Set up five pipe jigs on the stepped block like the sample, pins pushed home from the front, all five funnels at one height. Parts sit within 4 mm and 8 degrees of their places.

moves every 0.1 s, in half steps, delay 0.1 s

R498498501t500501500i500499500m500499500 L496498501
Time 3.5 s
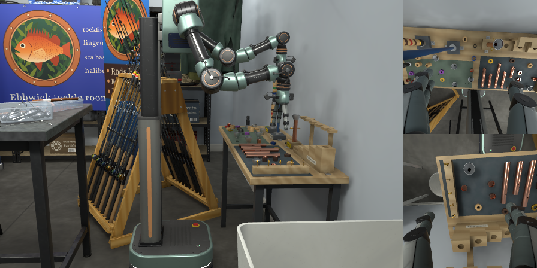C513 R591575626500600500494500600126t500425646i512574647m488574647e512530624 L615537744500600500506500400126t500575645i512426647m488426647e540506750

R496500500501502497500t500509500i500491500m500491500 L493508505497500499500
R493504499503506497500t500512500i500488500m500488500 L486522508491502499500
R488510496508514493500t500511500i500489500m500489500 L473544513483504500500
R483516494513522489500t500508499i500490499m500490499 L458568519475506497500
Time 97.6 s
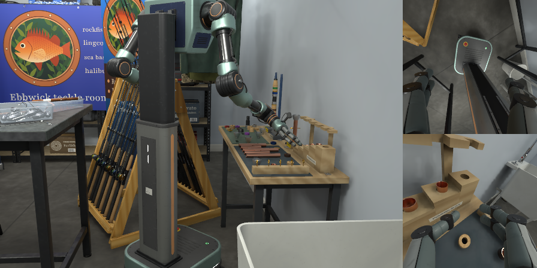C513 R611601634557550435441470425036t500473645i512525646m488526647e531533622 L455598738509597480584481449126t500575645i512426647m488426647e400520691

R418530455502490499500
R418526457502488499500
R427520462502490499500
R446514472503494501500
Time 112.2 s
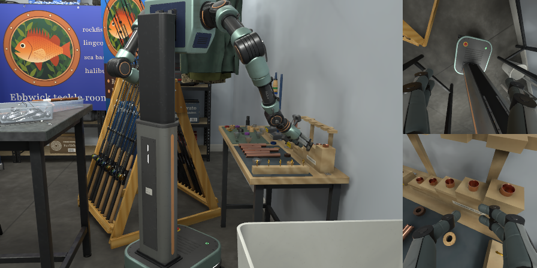C513 R619603630568565535549496413032t500475645i512523647m488524647e547496586 L455598738509597480584481449126t500575645i512426647m488426647e400520691

R489514537507494523500
R491510527502496516500
R490508530504496516500
R491508532502498516500
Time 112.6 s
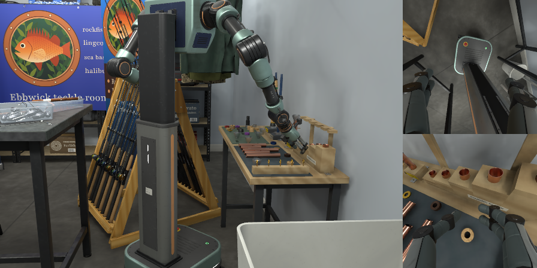C513 R616607638553573542553510416031t500475645i512523647m488524647e549498588 L455598738509597480584481449126t500575645i512426647m488426647e400520691

R487512544501500523500
R481516561497500531500
R475514572492504533500
R472510576485510532500
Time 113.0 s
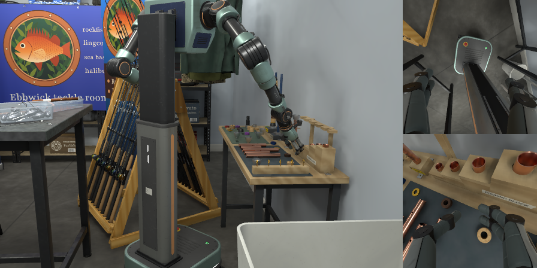C513 R613610648539581544551520417031t500475645i512523647m488524647e551502591 L455598737509597480584481449126t500575645i512426647m488426647e400520691

R465504579482514531500
R458498579481518527500
R454496574481520523500
R450494574479520523500
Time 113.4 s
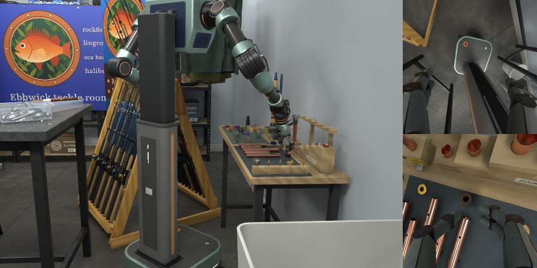C513 R606612664523593530538520410031t500475645i512523647m488524647e549512599 L455598738509597480584482449126t500575645i512426647m488426647e400520691

R447498566478522522500
R444502565480522521500
R443506562480522519500
R444506555480520519500
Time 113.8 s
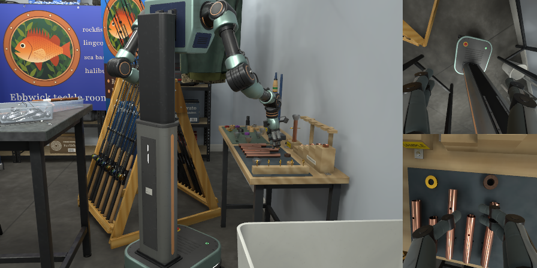C513 R594612679511599513519511402031t500475645i512523647m488524647e541527614 L455598738509597480584481449126t500575645i512426647m488426647e400520691

R455504544484516515500
R471502529491510510500
R484502513496504506500
R493500503
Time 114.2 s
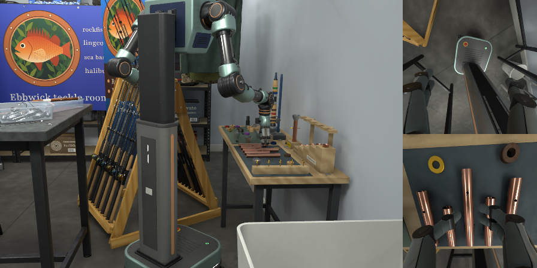C513 R585613689501600501507501400031t500475645i512523647m488524647e535535629 L455598738509597480584481449126t500575645i512426647m488426647e400520691

hold
R500498500500500500500
hold
hold
